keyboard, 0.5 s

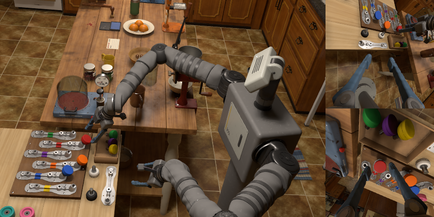R -225 1298 1305, -45 89 10, 47 33 -82, 58. L 10 1224 1010, -52 70 48, 27 -40 87, 53. Camera 1346, 6 65 76, 100 -9 0

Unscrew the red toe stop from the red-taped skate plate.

R> a18 f24 k21 e27 j4
